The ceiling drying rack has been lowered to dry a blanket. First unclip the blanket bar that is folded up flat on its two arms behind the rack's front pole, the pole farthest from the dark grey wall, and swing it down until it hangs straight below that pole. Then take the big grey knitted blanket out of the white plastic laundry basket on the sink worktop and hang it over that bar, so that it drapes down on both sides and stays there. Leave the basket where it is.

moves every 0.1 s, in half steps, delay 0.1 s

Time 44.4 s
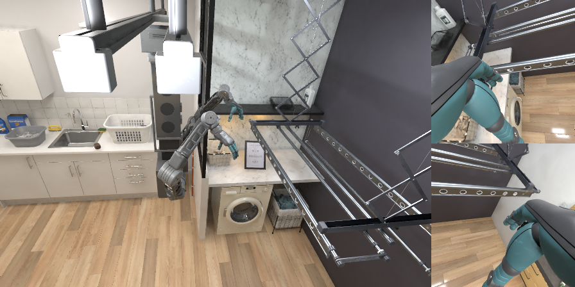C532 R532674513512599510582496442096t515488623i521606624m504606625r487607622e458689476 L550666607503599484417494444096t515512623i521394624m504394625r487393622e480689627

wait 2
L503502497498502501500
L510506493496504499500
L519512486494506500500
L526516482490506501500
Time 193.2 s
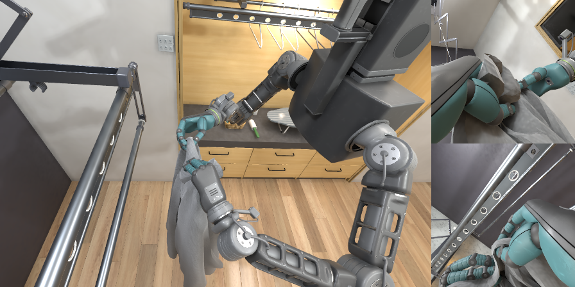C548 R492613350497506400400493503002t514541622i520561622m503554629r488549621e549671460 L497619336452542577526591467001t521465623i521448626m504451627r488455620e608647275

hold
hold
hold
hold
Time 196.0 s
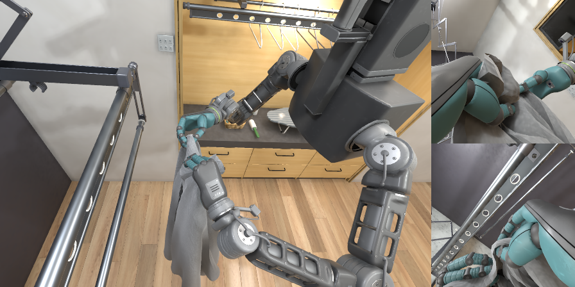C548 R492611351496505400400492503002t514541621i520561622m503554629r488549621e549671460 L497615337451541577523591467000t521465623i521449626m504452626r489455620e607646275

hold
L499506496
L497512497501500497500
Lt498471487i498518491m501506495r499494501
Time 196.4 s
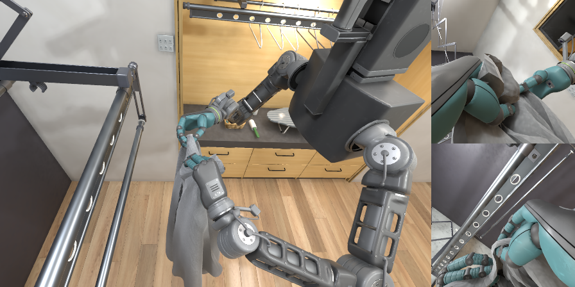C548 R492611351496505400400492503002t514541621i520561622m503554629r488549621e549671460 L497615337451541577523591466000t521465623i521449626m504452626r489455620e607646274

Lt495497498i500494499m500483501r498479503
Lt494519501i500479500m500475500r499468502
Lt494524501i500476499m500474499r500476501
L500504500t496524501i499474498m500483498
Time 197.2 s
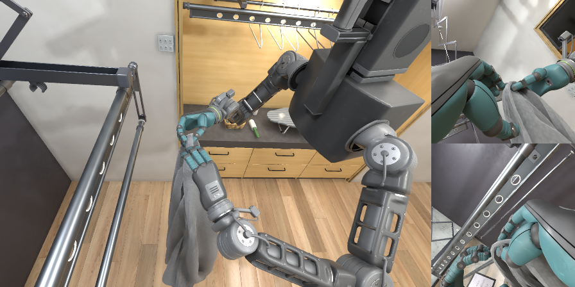C548 R493611351497504400400492503001t514542621i520562622m503553628r488549621e549671460 L497617337451541577524591467063t515493624i520413624m504419625r487420622e607647275

Lt501496500
Lt501497500
Rr501495498 L499502498t500504500i500495500m500494500r500494500
L499518492498498494500t500511500i500489500m500489500r500488500
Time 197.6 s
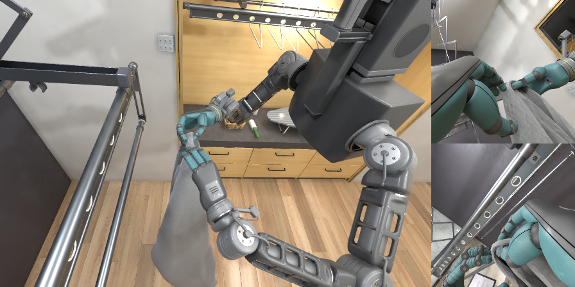C548 R492610352497504400400491503001t514542621i520562622m503553628r488549621e549671460 L497617337451541577524591467055t515488624i521418626m504419625r487419621e607647275

L502538482493496488500m500490500
L508536476490496485500
L513516472488498485500t500504500i500497500m500496500r500497500
L516500468486498486500t500514499i500489500m500485500r500486500
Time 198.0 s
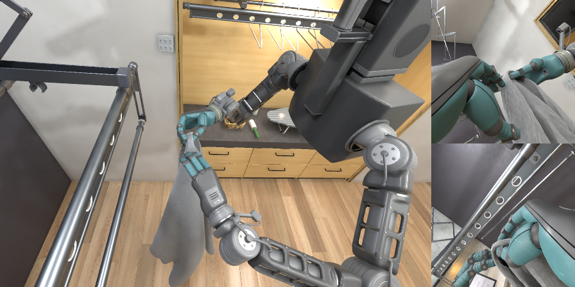C548 R493609352497504400400491503001t514542621i520562622m503553628r488548621e549671460 L498623334453547575531588464075t515498624i521408626m504408625r487407621e610645272

L517496466484498487500t500518496i500482496m500481497r500481497
L520494463482498487500
L522490457482498487500
L524488450482496487500i500495497
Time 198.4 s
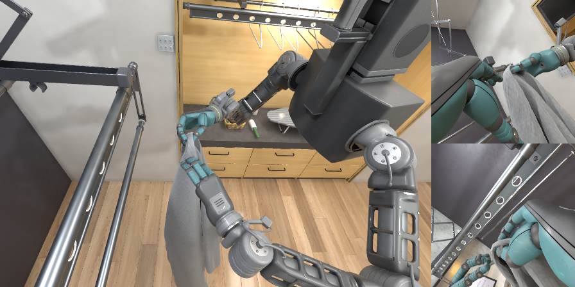C548 R493609352497503400400491503001t514542621i520562622m503553628r488548621e549671460 L502623327457559568540580456096t515516621i521394624m504390623r487390619e615636266

L525486446484494487500t500499500i500496498m500501500r500501501
L526484439489490487500t500507497i500485491m500489493r500490494
L528482432496486489500t500517489i500477483m500485489r500481486
L529482423505480490500t501519486
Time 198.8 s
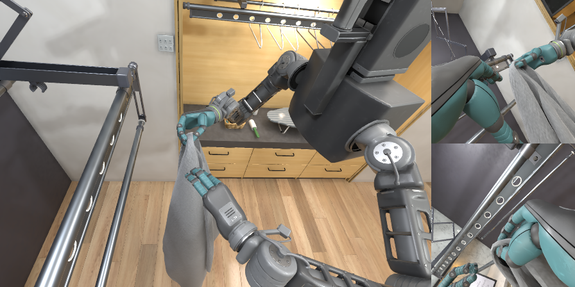C548 R493609352497503400400491503001t514542621i520562622m503553628r488548621e549671460 L507621317460569561548572450096t515516621i521393624m504389622r487388619e622625261

L529480419512476491500t499511490i500492491m500490492
L530480414516472492500t500504494i500496496m500494495
L530480414516472492500
L524484427515476494500
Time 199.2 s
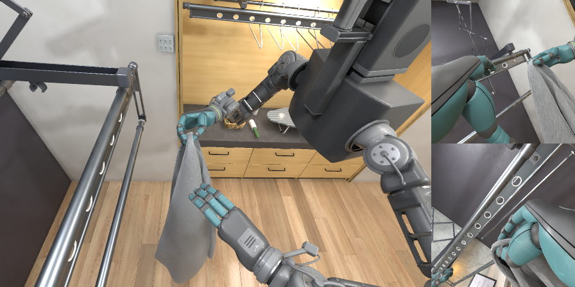C548 R493609352497504400400491503001t514542621i520562622m503553628r488548621e549671460 L513618301456569558559570461096t515535608i521372608m504372610r487369605e636614258

L516488447511484496500
L508492471506490498500
hold
L499498498
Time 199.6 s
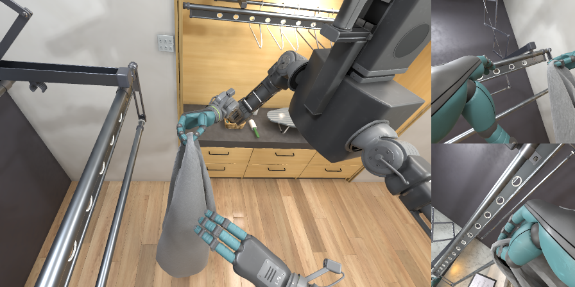C548 R493609352497504400400491503001t514542621i520562622m503553628r488548621e549670460 L517614287450565557567571478096t515536606i521370607m504369608r487369605e645601259

hold
hold
hold
hold
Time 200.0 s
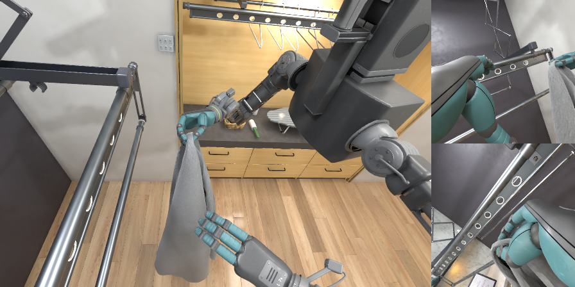C548 R493609352497504400400491503001t514542621i520562622m503553628r488548621e549671460 L517614287450565557567571478096t515536606i521370607m504369608r487369605e645601259

L499500498
hold
hold
L498500501
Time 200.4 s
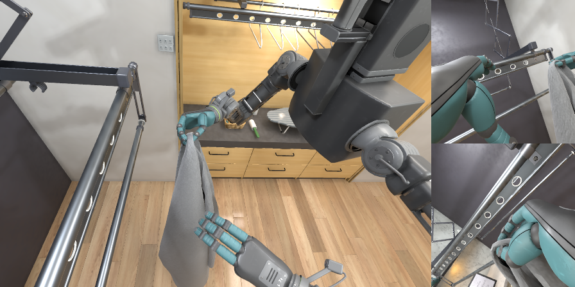C548 R493609352497503400400491503001t514542621i520562622m503553628r488548621e549671460 L518614287450565557567571478096t515536606i521370607m504369608r487369605e645601259

hold
hold
hold
hold
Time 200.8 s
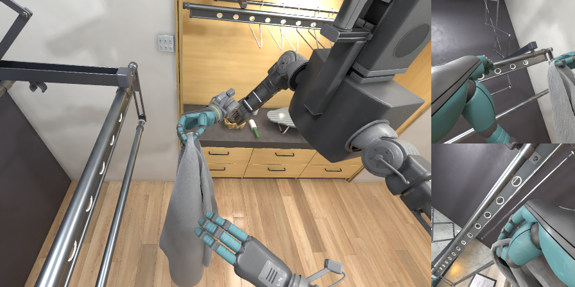C548 R493609352497504400400491503001t514542621i520562622m503553628r488548621e549671460 L517615287450565557567571478096t515536606i521370607m504369608r487369605e645601259

hold
hold
hold
hold
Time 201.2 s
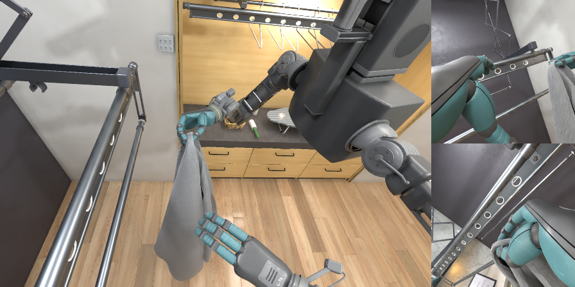C548 R493609352497504400400491503001t514542621i520562622m503553628r488548621e549671460 L517615287450565557567571478096t515536606i521370607m504369608r487369605e645601259

hold
hold
hold
hold
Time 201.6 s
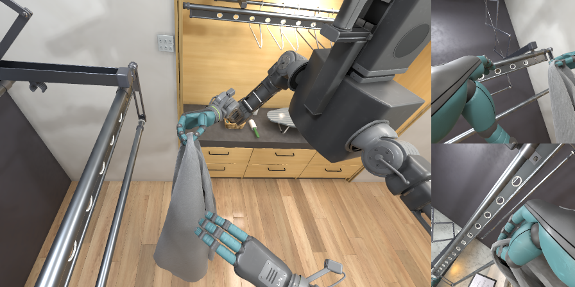C548 R493609352497504400400491503001t514542621i520562622m503553628r488548621e549671460 L517615287450565557567571478096t515536606i521370607m504369608r487369605e645601259

hold
hold
hold
hold
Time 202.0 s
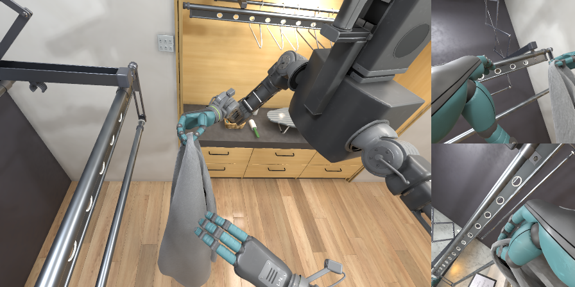C548 R493609352497504400400491503001t514542621i520562622m503553628r488548621e549671460 L517615287450565557567571478096t515536606i521370607m504369608r487369605e645601259

hold
hold
hold
hold
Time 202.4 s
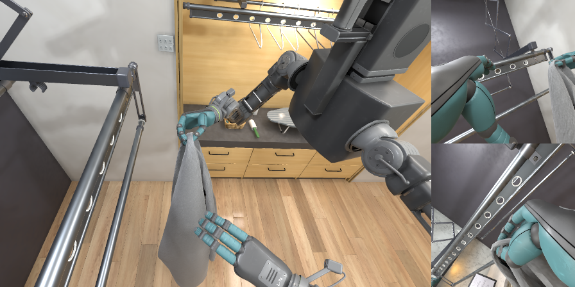C548 R493609352497504400400491503001t514542621i520562622m503553628r488548621e549671460 L517615287450565557567571478096t515536606i521370607m504369608r487369605e645601259

hold
hold
hold
hold
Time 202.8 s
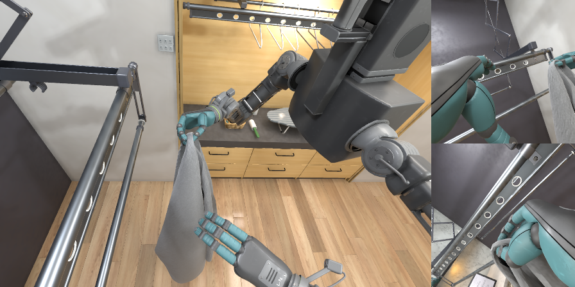C548 R493609352497504400400491503001t514542621i520562622m503553628r488548621e549671460 L517615287450565557567571478096t515536606i521370607m504369608r487369605e645601259

hold
hold
hold
hold
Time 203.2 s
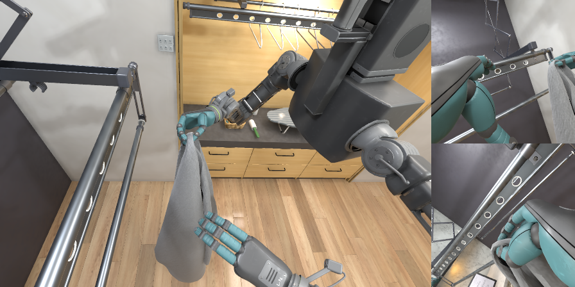C548 R493609352497504400400491503001t514542621i520562622m503553628r488548621e549671460 L517615287450565557567571478096t515536606i521370607m504369608r487369605e645601259

hold
hold
hold
hold
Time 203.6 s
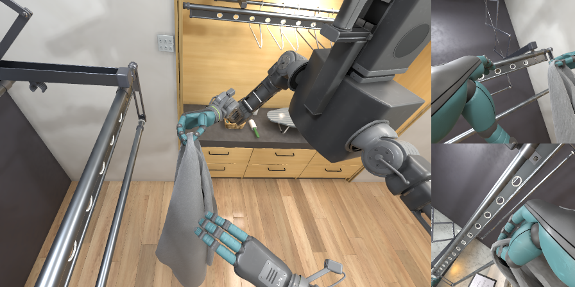C548 R493609352497504400400491503001t514542621i520562622m503553628r488548621e549671460 L517615287450565557567571478096t515536606i521370607m504369608r487369605e645601259

hold
hold
hold
R494486519502504506500
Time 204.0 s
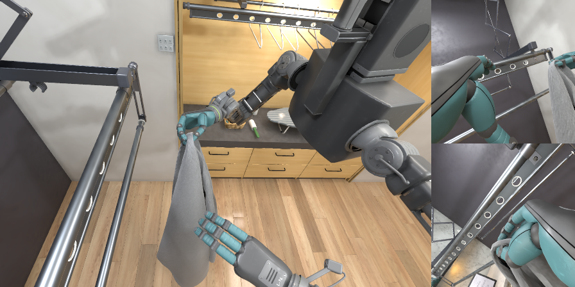C548 R493609352497504400400491503001t514542621i520562622m503553628r488548621e549671460 L517615287450565557567571478096t515536606i521370607m504369608r487369605e645601259

R489476540503510514500
R483464568506516521500
R477452586508520527500
R476450595509522531500e494486569
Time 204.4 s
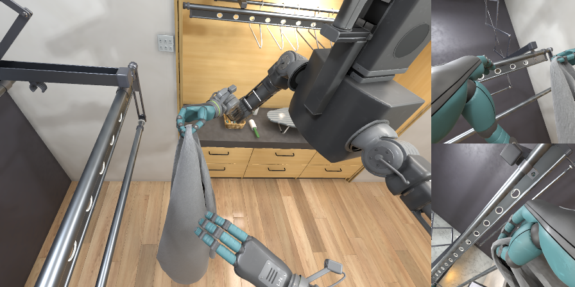C548 R491606359490505401402483509001t515542621i520562622m503553628r488548621e549670465 L517615287450565556567571478096t515536606i521370607m504369608r487369605e645601259

R476450596510522533500
R474456597510520533500
R474458597512520532500
R474460597514520533500r500496498e509474582
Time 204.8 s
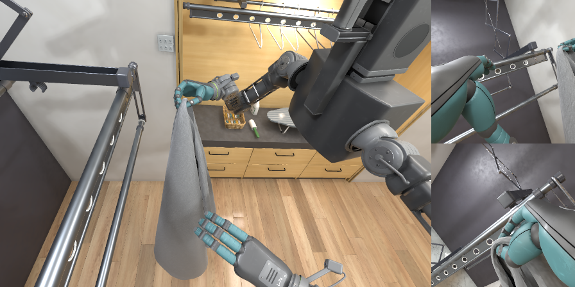C548 R485598378474508404410461521000t515543621i520563623m503553628r488547621e549667479 L517615287450565557567571478096t515536606i521370607m504369608r487369605e645601259

R475462599516520532500e515470586
R475464599516520532500e520464588
R475468599518518532500r501497499
R473470598520518531500 L494502507504498500500
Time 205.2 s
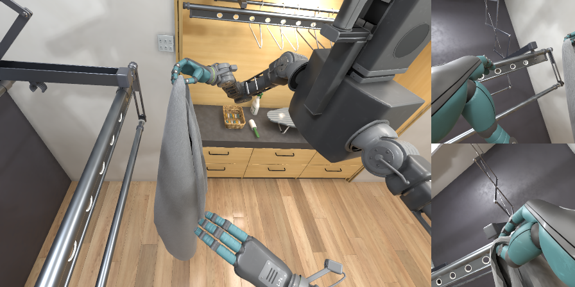C548 R480591399459510409425440527000t516543621i520563623m503552628r488545620e552661496 L517615287450565557567571478096t515536606i521370607m504369608r487369605e645601259

R473472598522518530500 L489504515510494498500
R473470598520516531500 L479508525516490498500
R469472599522516530500 L476510533521486499500
R462472599522514530500 L473514536523484498500
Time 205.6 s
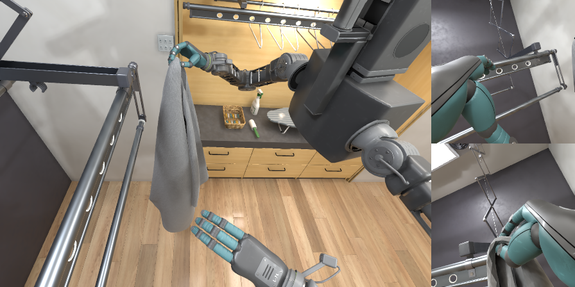C548 R474587418446513417443422524000t517543620i520563623m503551628r489543620e559652511 L515615290448562558568571485096t515536606i521370607m504369608r487369605e645603259

R457472597522514530500 L473514536523484498500e488546502
R450472594521510528500 L471514536523484500500e484554504
R444472589522508526500 L471512536523484500500e485554506
R436474586521504522500 L471510536523484500500
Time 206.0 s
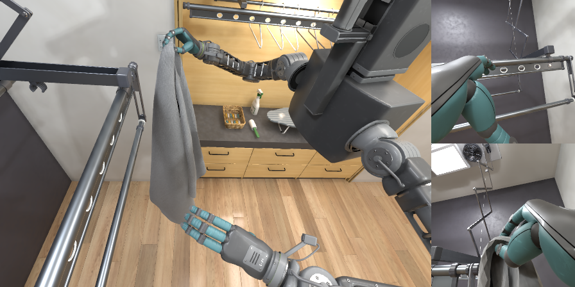C548 R465583438437514424462409515000t519543620i520564623m503550627r489543619e565644521 L510618297442553562570571504096t515536606i521370607m504369608r487369605e643611259

R429476580521502522500t502530482 L471512536523486498500
R419478569520500520500 L473514536523486498500
R413478554520498518500e444456498 L473512536523484498500
R416482532516494515500e434458488 L476512533521486499500
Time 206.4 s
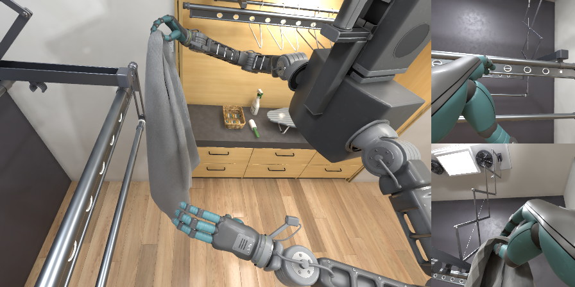C548 R451580453433515427476403502000t520543620i520564623m504548627r489542619e561633525 L504620304436543563569568523096t515536606i521370607m504369608r487369605e639621260

R421486510513494512500e431460481 L477508530517488500500
R426484498508492510500e429470471 L478506527517490500500
R428484484507490508500e424492451 L477506530516490498500
R429486469507486506500e415504433 L474506529518490497500
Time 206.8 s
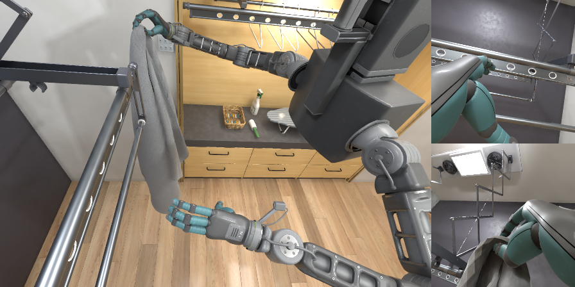C548 R434580457436516425485402492000t521543620i520564623m504547626r489542619e547626521 L499622311431535563567564538096t515536606i521370607m504369608r487369605e634632264

R430488449504484505500 L472506534518490497500
R434486431504480505500 L469508542523488498500
R444486414504476505500 L463506548525488497500
R457488403501474504500 L459504551526490495500
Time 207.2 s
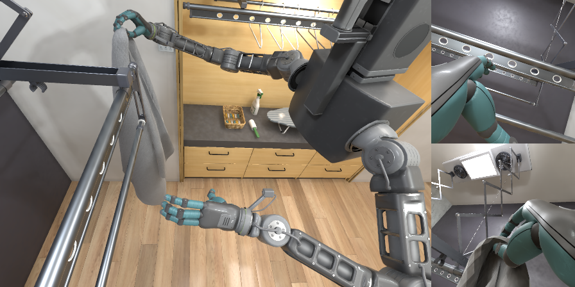C548 R420581448444517419489402487000t521543621i520563623m504547626r489542619e530626506 L494623318427528562565556552096t515536606i521370607m504369608r487369605e627642269

R471490400501474502500 L458502554526492495500
R483492402501476502500 L456502555526492495500
R494488408501480502500 L455502557526494495500e438544557
R502488414501482502500 L453498558525494493500
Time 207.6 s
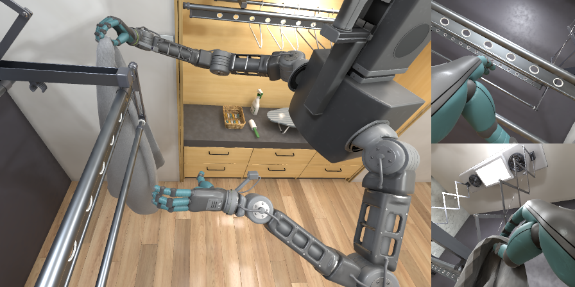C548 R414581430458518411492402484000t522543621i520563623m504546626r489542619e517621488 L487624327424520562563544564096t515536606i521370607m504369608r487369605e616655279

R508490418501482502500 L454498560525494493500
R512490423500484500500 L453498562527496492500
R516490428500486500500 L454500560527496492500
R519488431501488502500 L453498558526494495500e446524578
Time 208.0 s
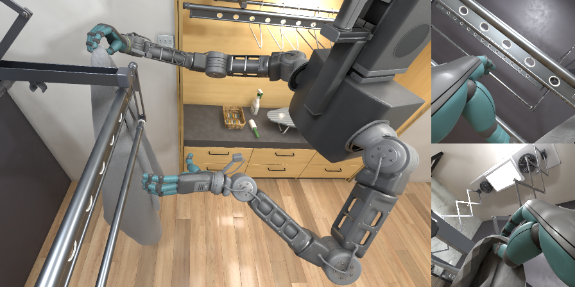C548 R416581410471517406495401484000t522543621i520563623m504545625r489542619e512618477 L476624341422512562562526574096t515536606i521370607m504369608r487369605e603663293

R520490433501488502500 L452498561526494495500
R520490435501488502500 L452498561525496493500e448512577
R519490442500490500500 L458498554523496493500e453500556
R515492454500492500500 L467498542519496495500e462490529
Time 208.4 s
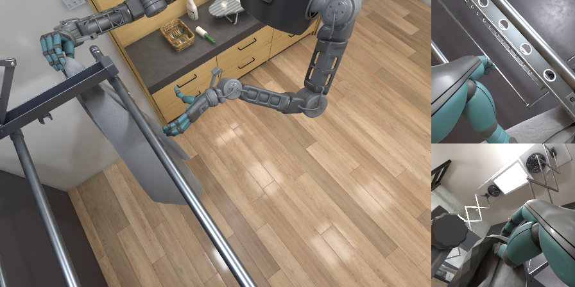C566 R379630375531517406505401484000t523543621i520563623m504545625r489542619e420667483 L443672360401505512512512599096t515536606i521370607m504369608r487369605e572716386

R522492480500494500500 L468498511511498504500e472488495
R508492491 Le489494496
hold
R498490500500500502500 L498498500500500500500
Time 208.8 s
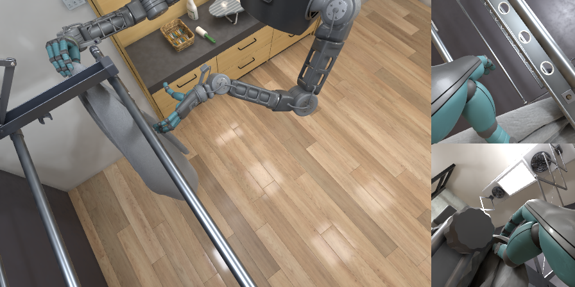C566 R386630369536517408506401484000t523543621i520563623m504545625r489542619e421667480 L434672363401500510510500599096t515536606i521370607m504369608r487369605e565714387

hold
L498498498
hold
hold
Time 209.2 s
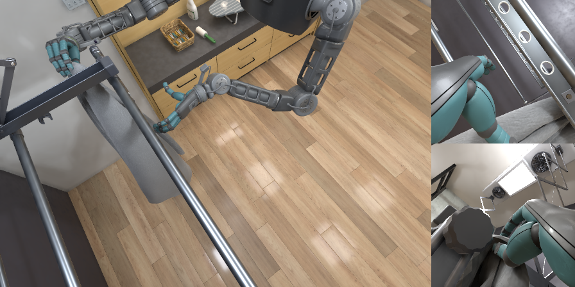C566 R385630369536517408506401484000t523543621i520563623m504545625r489542619e421667480 L434672363401500510510500599096t515536606i521370607m504369608r487369605e565714387

R498490502 L498496498
hold
hold
R500490500
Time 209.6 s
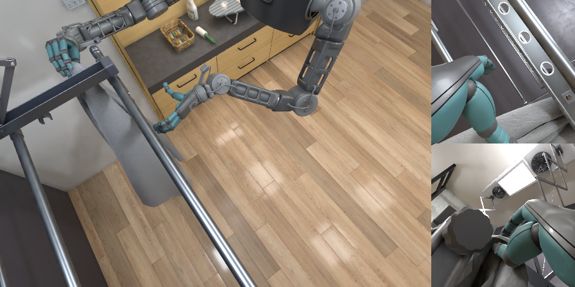C566 R385630369536517408506401484000t523543621i520563623m504545625r489542619e421667480 L434672363401500510510500599096t515536606i521370607m504369608r487369605e565714387

hold
hold
hold
hold
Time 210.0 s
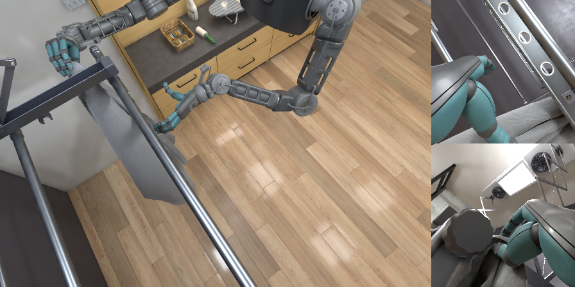C566 R386630369536517408506401484000t523543621i520563623m504545625r489542619e421667480 L434672363401500510510500599096t515536606i521370607m504369608r487369605e565714387

R498492500
hold
hold
hold
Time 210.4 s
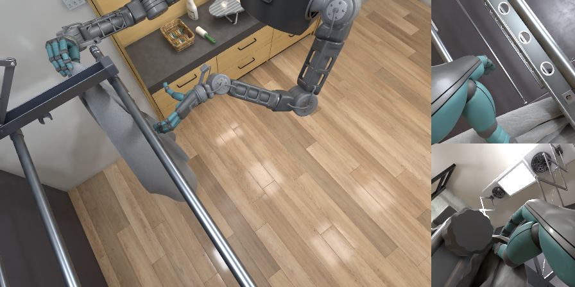C566 R385630369536517408506401484000t523543621i520563623m504545625r489542619e421667480 L434672363401500510510500599096t515536606i521370607m504369608r487369605e565714387

hold
hold
hold
hold
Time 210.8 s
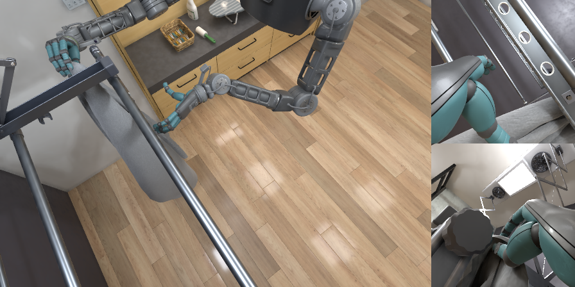C566 R386630369536517408506401484000t523543621i520563623m504545625r489542619e421667480 L434672363401500510510500599096t515536606i521370607m504369608r487369605e565714387

hold
hold
hold
hold
